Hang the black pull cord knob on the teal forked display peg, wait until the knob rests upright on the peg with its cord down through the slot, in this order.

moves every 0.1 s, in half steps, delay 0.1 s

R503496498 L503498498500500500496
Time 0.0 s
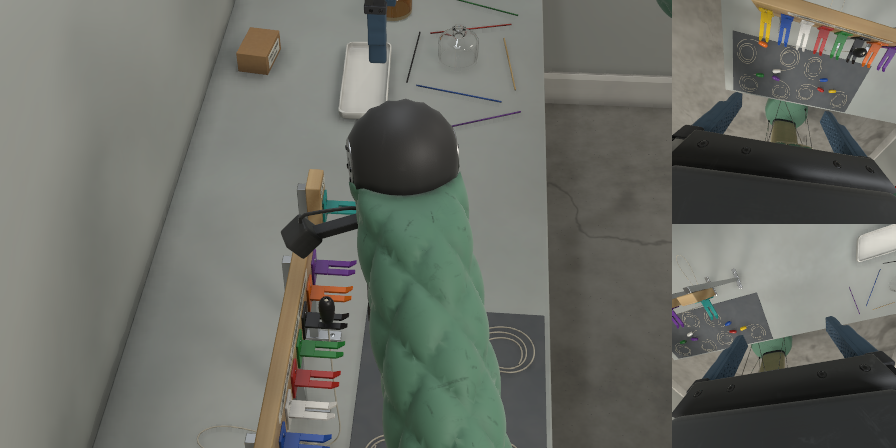C545 R505703536500600500513500599110e589702612 L506698410500600500513500599110e531699300

L501500504501500502500
L498504511502500506489e498494507
L494512529502500513500e503472508
L490518547503500520484e507450512
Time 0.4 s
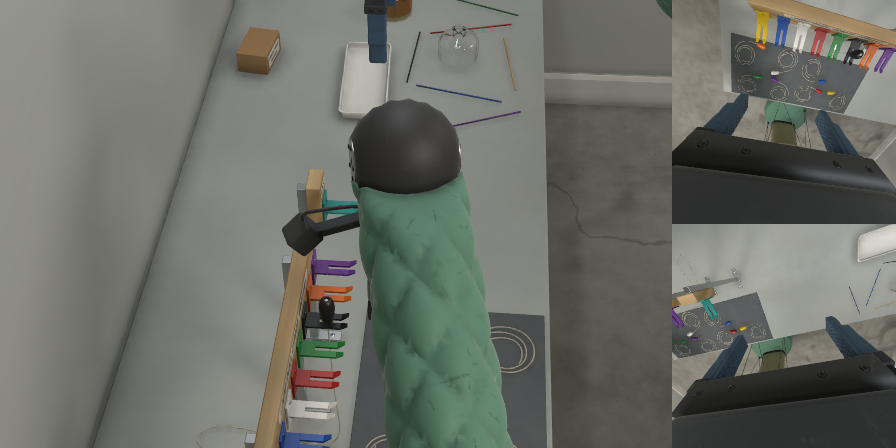C545 R505703535500600500513500599110e589702612 L505699412497600501513500599095e531698300

L486526568503500528500e505438521
R502498499 L482534583505500536483e496444535
L480536587506500538500e480470547
L479536585507500540488
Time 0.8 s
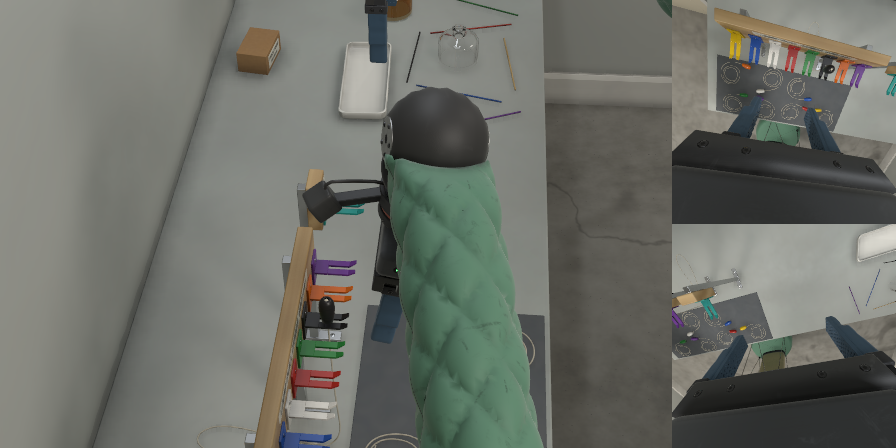C545 R505702536500600500513500599110e589702612 L502706427477597502512501599061e533686304

L478532571506500538500
L481528552506500535500
L484524539505500526500
L485530534504500515497
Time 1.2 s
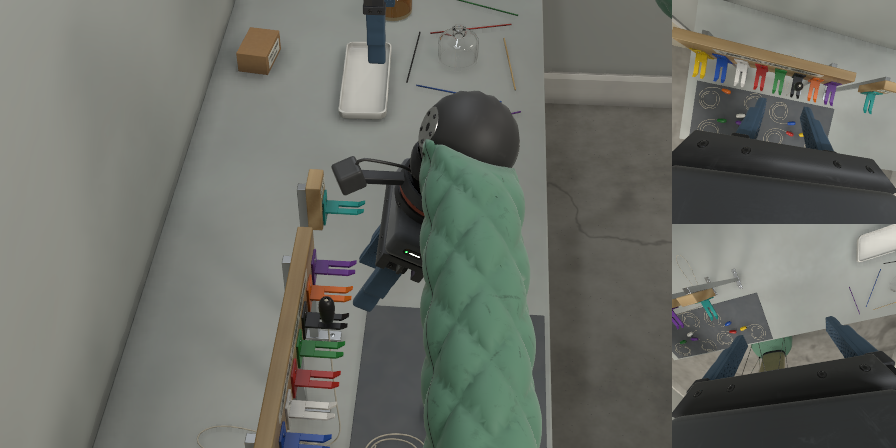C545 R505703536500600500513500599110e589702612 L497713440454588505512500599049e528684313

L483536530
L479544525
L480538517
L485530506
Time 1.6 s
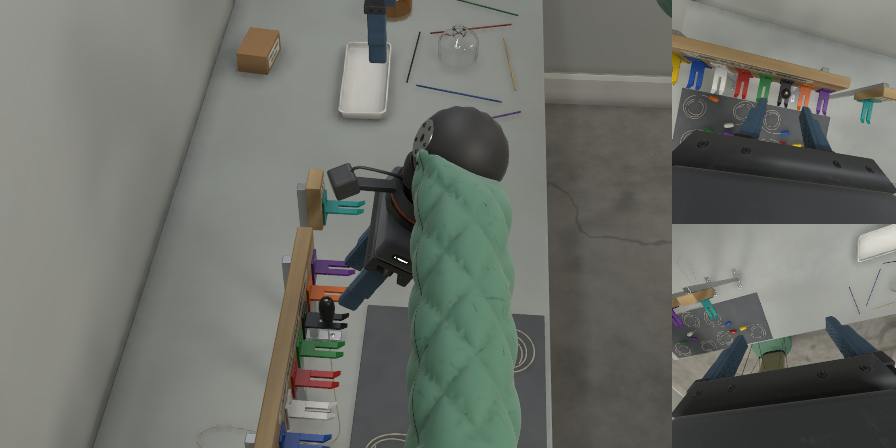C545 R505703536500600500513500599110e589702612 L493721447450587506512500599046e524687318

L493514500e495510506
L499504498
hold
hold
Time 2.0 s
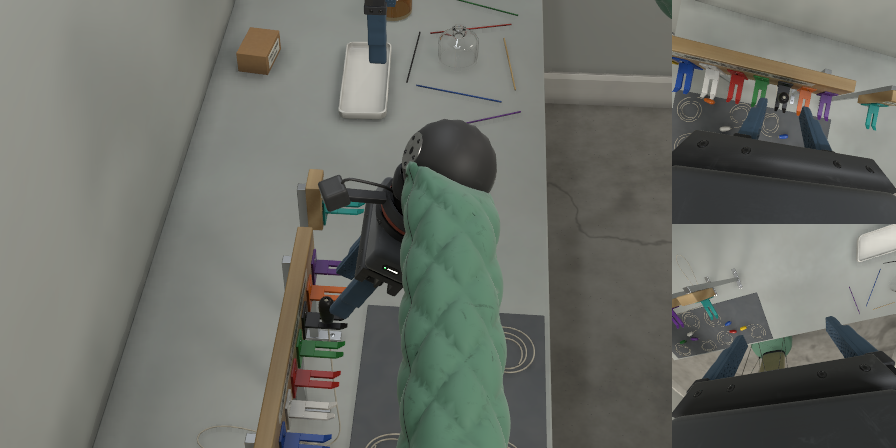C545 R505703535500600500513500599110e589702612 L491724448450587506512500599046e523689319

hold
hold
L502498496
L504494495
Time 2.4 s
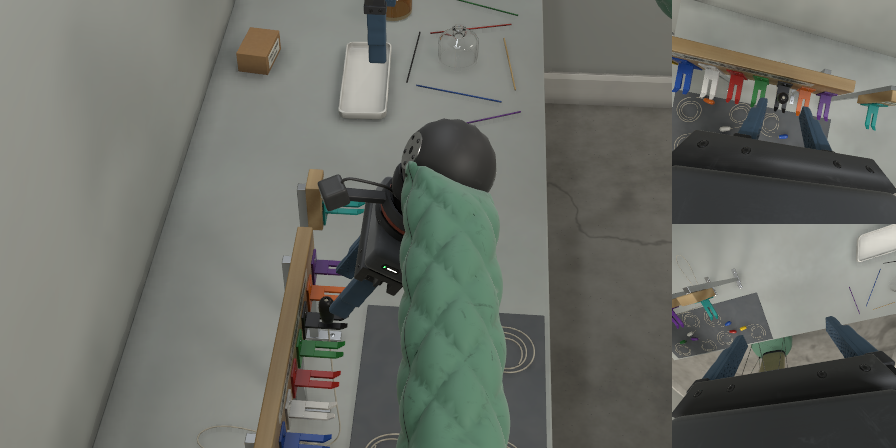C545 R505703536500600500513500599110e589702612 L491724448450587506512500599046e523689319

L504494495
hold
hold
L500498497500500500496
L496506498
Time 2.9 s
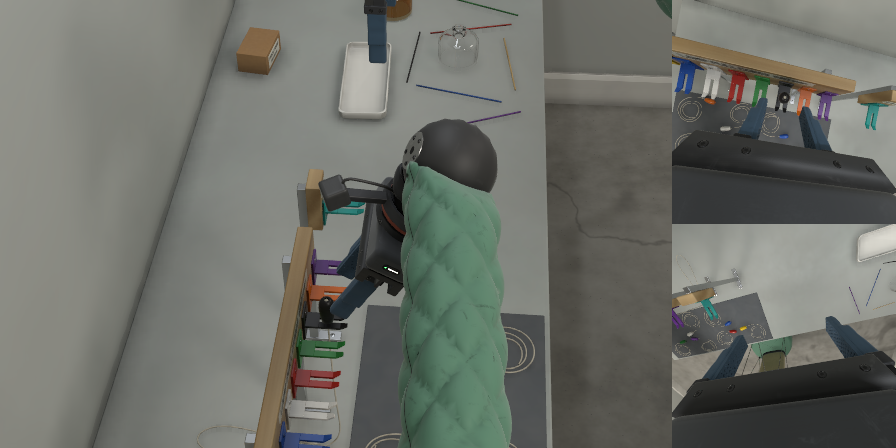C545 R505703536500600500513500599110e589702612 L491724447450587506512500599046e523689319

L492514499500500500492
L486526501500500500491
L481532502500500500495
L483532500
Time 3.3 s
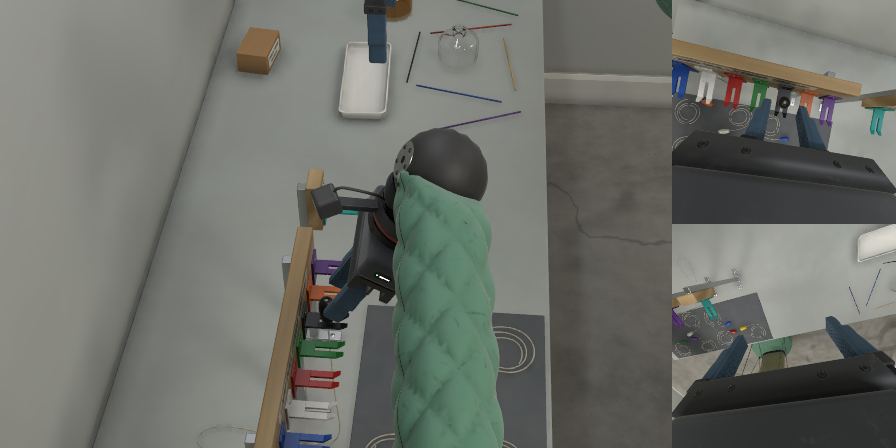C545 R505703536500600500513500599110e589702612 L489728448450587506512500599033e522691319

L489520498
L496508498
hold
hold
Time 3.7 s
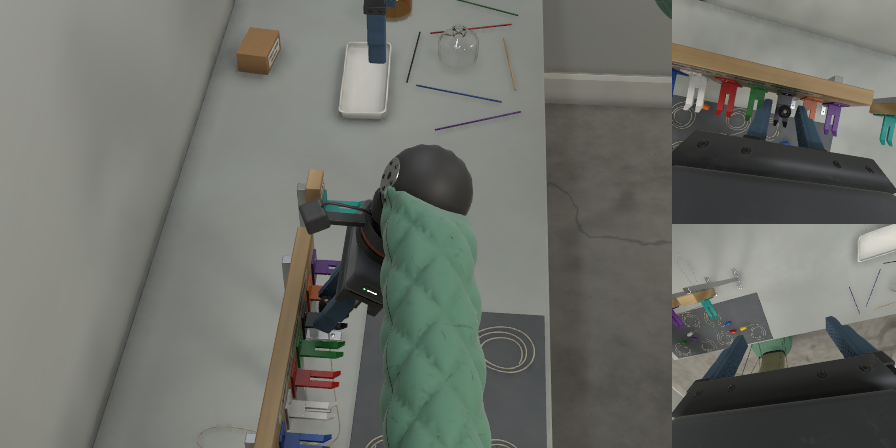C545 R505703536500600500513500599110e589702612 L486732448450587506512500599033e521694319

L502498499500500500492
hold
hold
L502498496500500500492
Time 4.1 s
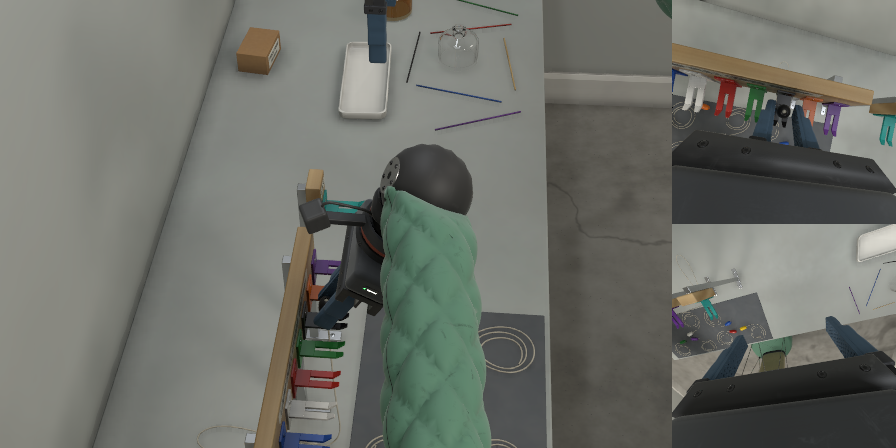C545 R505703536500600500513500599110e589702612 L486732448451587506512500599025e521694319

hold
L503496498500500500492
hold
hold
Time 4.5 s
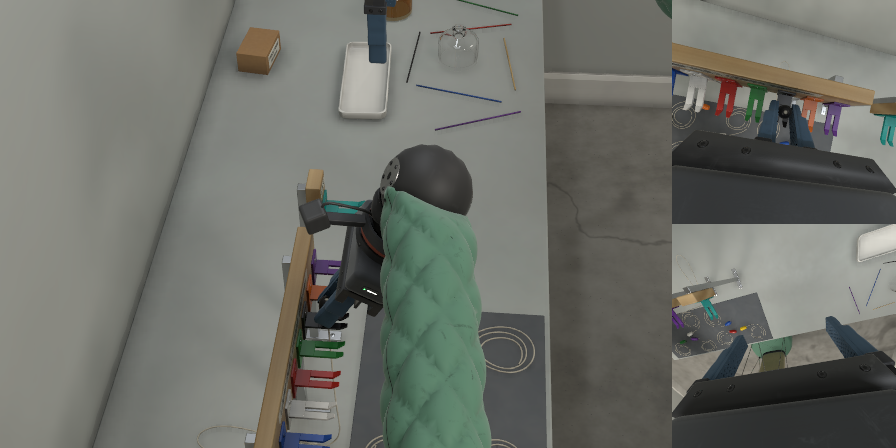C545 R505703536500600500513500599110e589702612 L486732448451587506512500599016e521694319

hold
L500492497
L502488496
L503488498
L503490498
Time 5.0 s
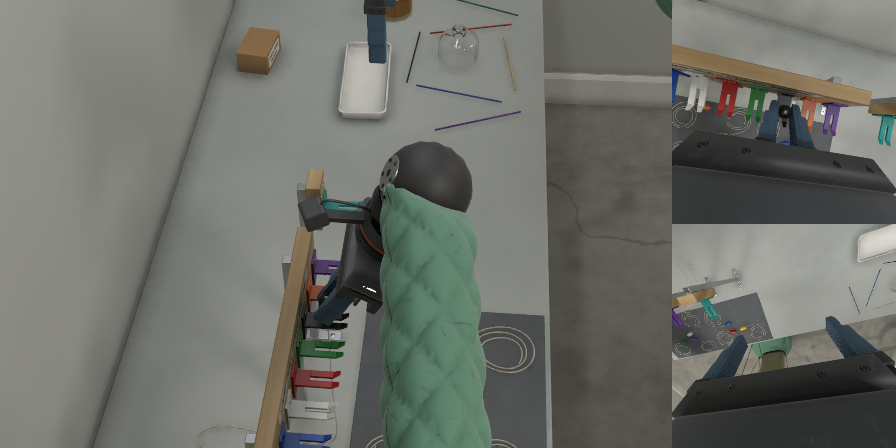C545 R505703536500600500513500599110e589702612 L486731448451587506512500599016e521693319

L502494499
hold
hold
hold
L512496496
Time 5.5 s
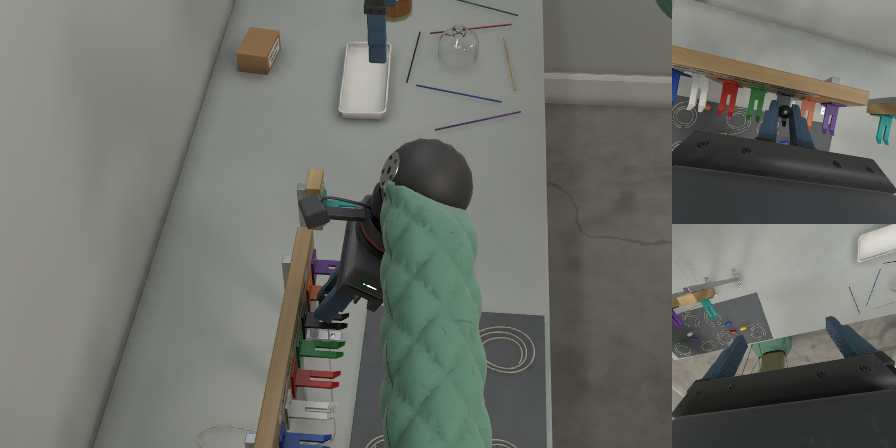C545 R505703536500600500513500599110e589702612 L486731448451587506512500599016e521693319

L525496494
L545496494
L558496494
L561496502
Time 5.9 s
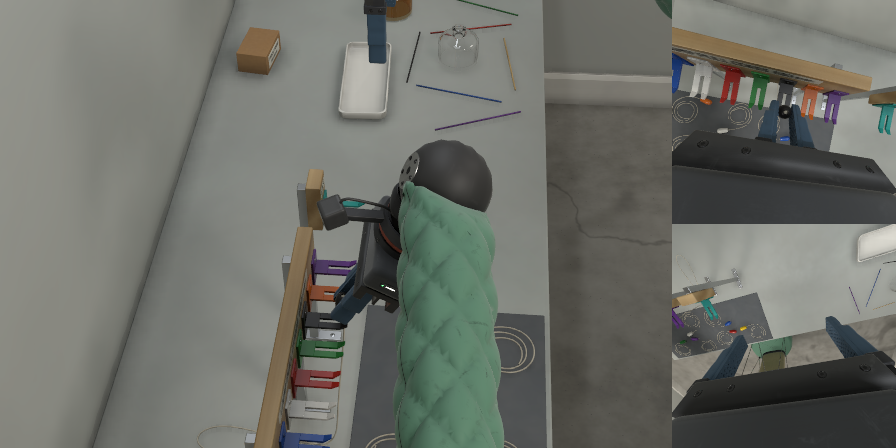C545 R505703536500600500513500599110e589702612 L492731447450587506512500599016e522692319

L554496515
L540498540e482488546
L527498560
L521498582
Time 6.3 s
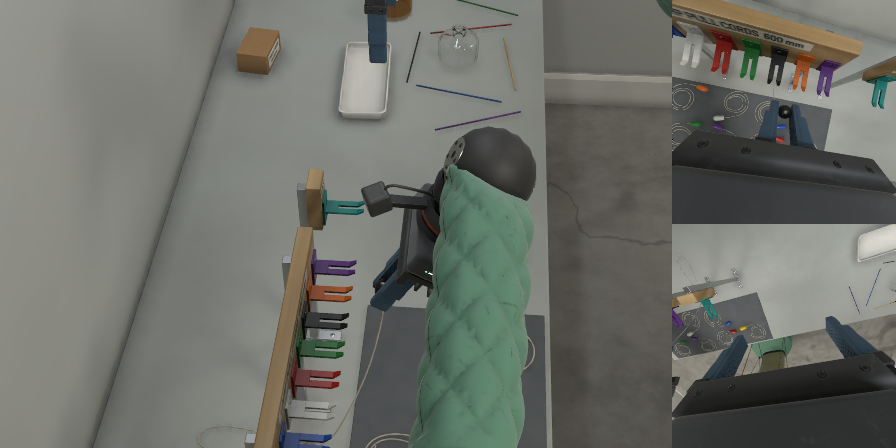C545 R505702536500600500513500599110e589702612 L502730453450587506512500599016e521690323

L520496597503500500500
L520496607
L519496603
L516498592501500502500
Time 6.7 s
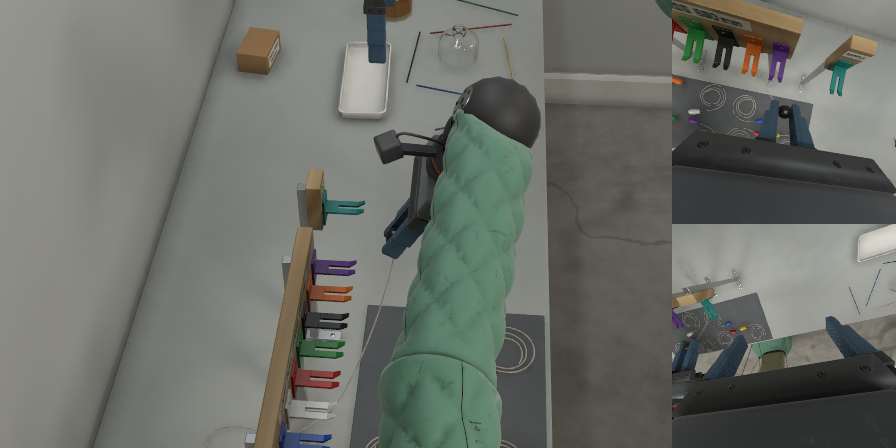C545 R505703536500600500513500599110e589702612 L505730473451587506512500599016e515687343

L511498579
L499498553
L489496536
L478496521
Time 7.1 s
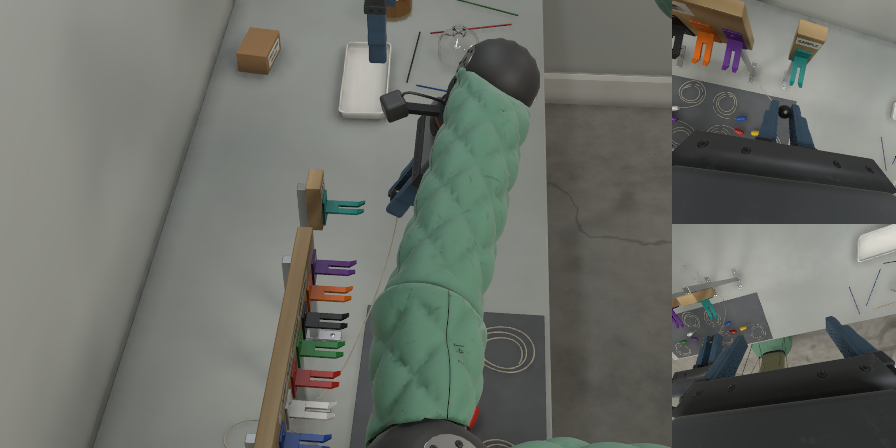C545 R505703536500600500513500599110e588702612 L506730488450586506512500599016e512685360

L472498513
L470498507e496508508
L468498504
L468496501
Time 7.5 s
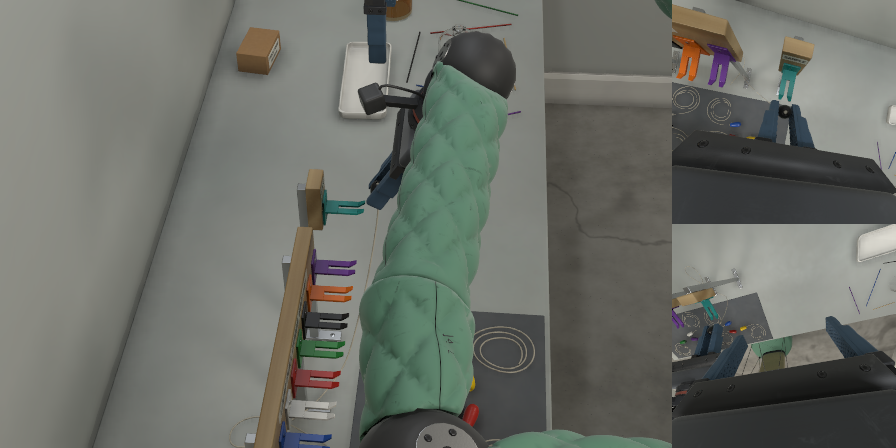C545 R505703536500600500513500599110e588702612 L500731491450587506512500599016e511686363

L468498501
L476498501
L483500500
L487502500
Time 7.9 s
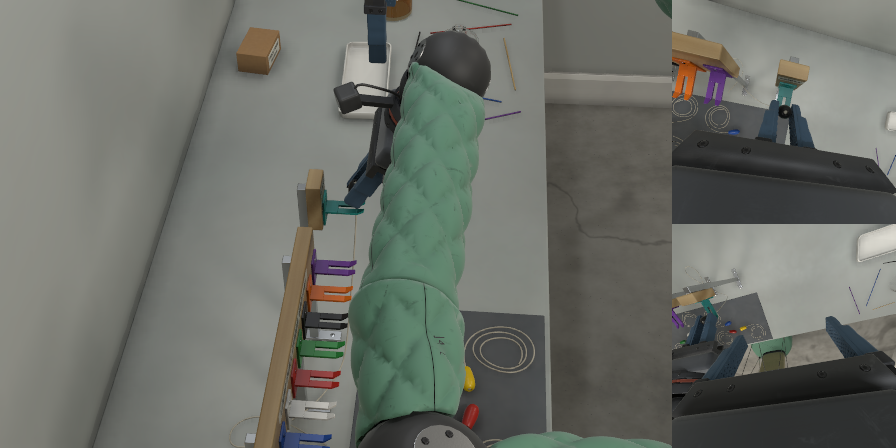C545 R505703536500600500513500599110e589702612 L494731492450587506512499599016e511686363

L492504499
L494504499
L496504498
hold
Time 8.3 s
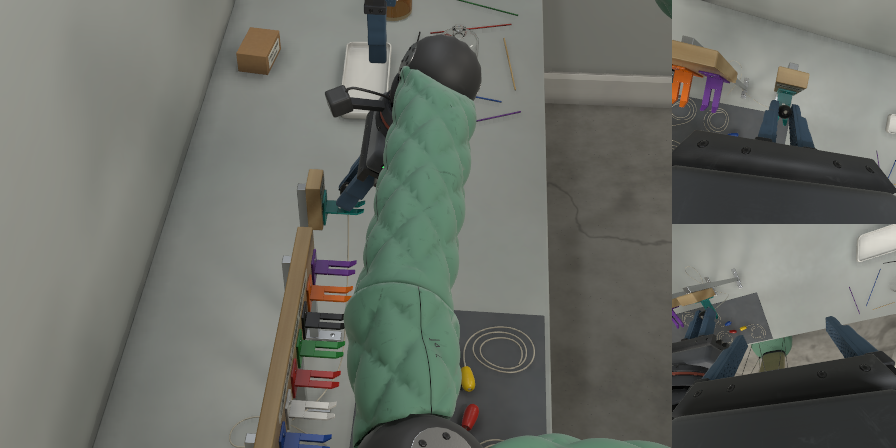C545 R505703536500600500513500599110e589702612 L492732492450586506512499599016e511687363

hold
hold
hold
L502498499500500500524
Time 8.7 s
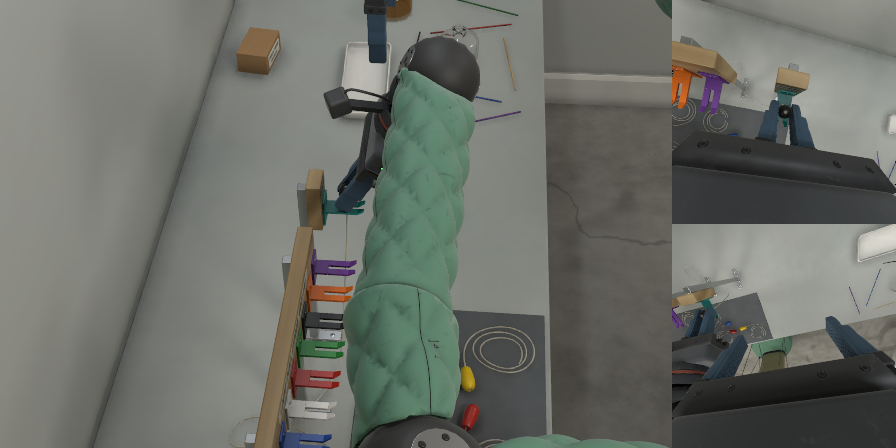C545 R505703536500600500513500599110e589702612 L491733492450586506512499599016e511688363

hold
hold
L502496496
L505490496
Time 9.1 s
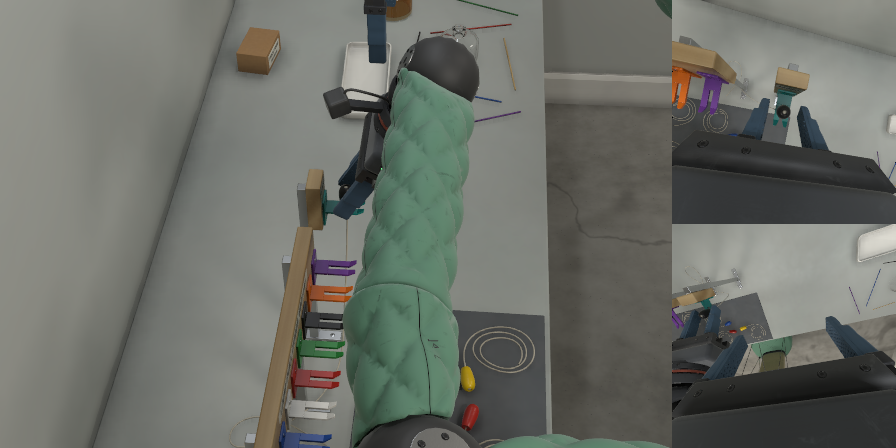C545 R505703536500600500513500599110e589702612 L491733493450586506512500599040e511688363

L510482497
L522466496
L537446493
L557434490500500500510
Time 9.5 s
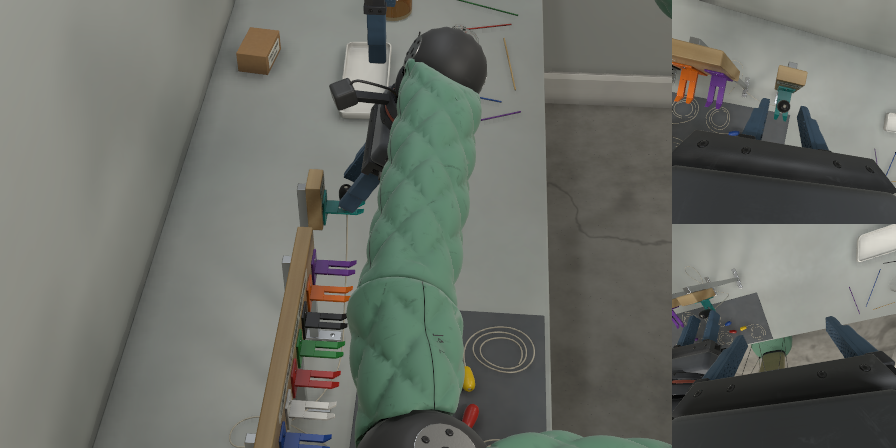C545 R505703536500600500513500599110e589702612 L494728492450586506512500599040e511686363

L577432490
L584440490500500500512
L584450490
L564464490500498500503
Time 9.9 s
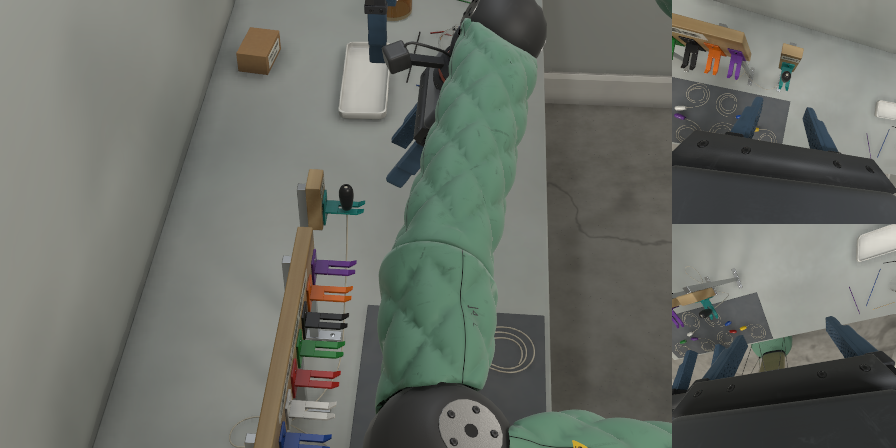C545 R505702536500600500513500599110e589702612 L509715490450586507512499599057e514677363

L544476492
L525486494
hold
hold
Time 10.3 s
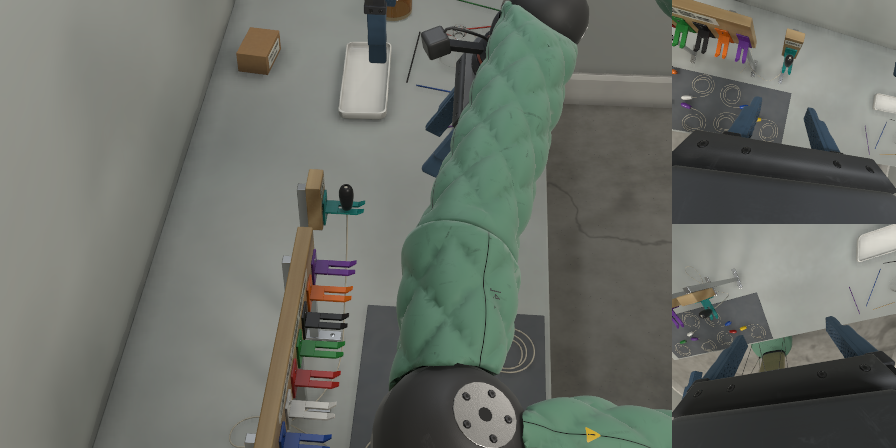C545 R505703536500600500513500599110e588702612 L517711489450586506511499599060e516673364

hold
hold
hold
hold
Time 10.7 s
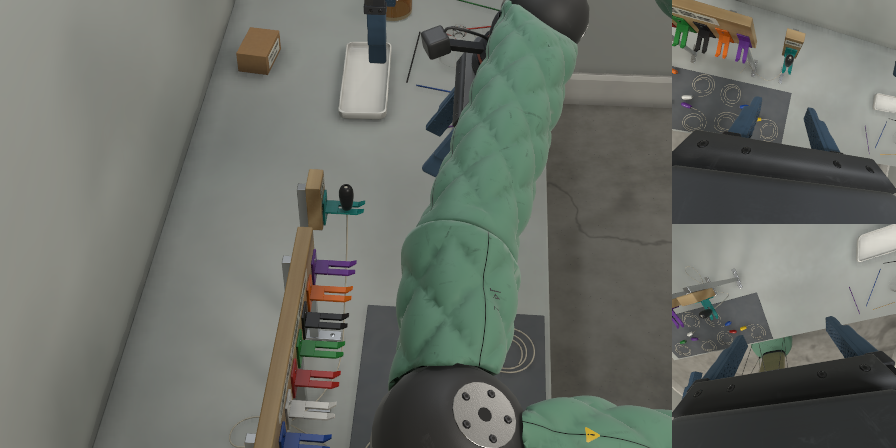C545 R505703536500600500513500599110e588702612 L517711489450586506511499599060e516673364

hold
hold
hold
hold
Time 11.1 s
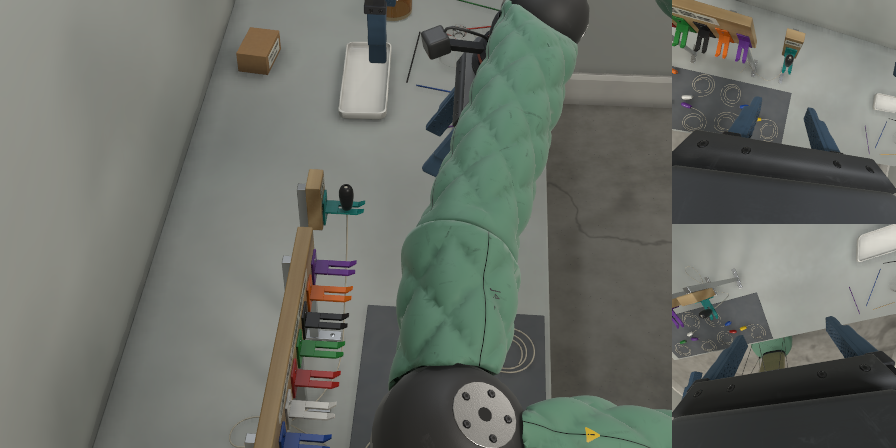C545 R505703536500600500513500599110e588702612 L517711489450586506511500599060e516673364

hold
hold
hold
hold
